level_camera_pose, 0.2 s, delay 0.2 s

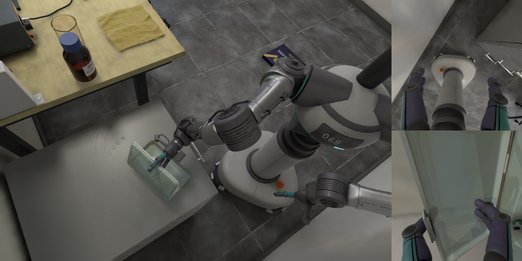R -49 656 180, -63 11 -76, 7 99 9, 50, tips 0 -31 96, 8 30 97, -8 30 96. L 360 657 102, 0 100 0, -91 0 41, 83, tips 0 50 96, 8 -49 97, -8 -49 97. Camera 1363, 10 90 43, 99 -12 0
R488664295437511424507599509050t500500500i500500500m500500500 L590664276500600500409500541083t500500500i500500500m500500500

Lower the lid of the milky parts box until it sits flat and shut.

R492666300437514423509599511046t500503500i500498500m500497500
